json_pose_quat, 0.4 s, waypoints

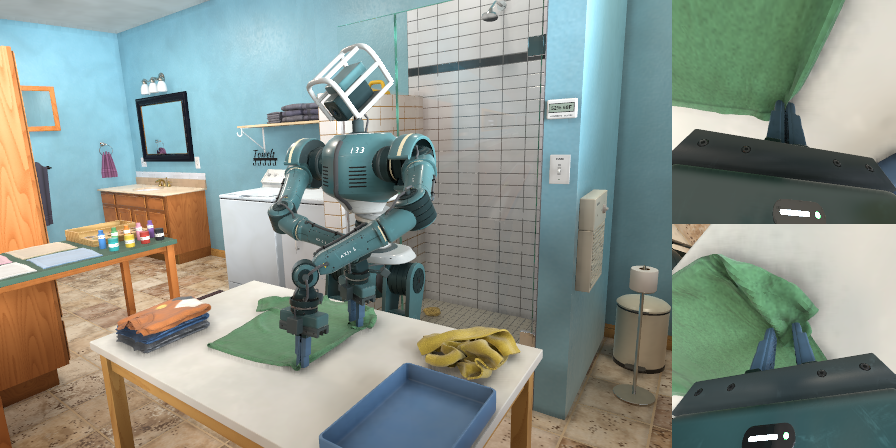R 309 168 860, -4 -11 -99, 29 95 -12, 23. L 559 197 856, 14 0 -99, -10 100 -1, 2. Base. Camera 1258 898 1382, -76 -62 -20, -63 78 -5
{"right": {"position": [0.309, 0.168, 0.860], "rotation": [0.011, -0.150, -0.987, 0.057], "gripper": 0.023}, "left": {"position": [0.559, 0.197, 0.856], "rotation": [0.071, -0.050, 0.996, -0.002], "gripper": 0.002}, "base": [0.000, 0.000, 0.000]}

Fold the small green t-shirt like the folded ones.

{"right": {"position": [0.309, 0.171, 0.858], "rotation": [0.013, -0.150, -0.987, 0.054], "gripper": 0.017}, "left": {"position": [0.559, 0.198, 0.856], "rotation": [0.070, -0.045, 0.997, -0.002], "gripper": 0.000}}
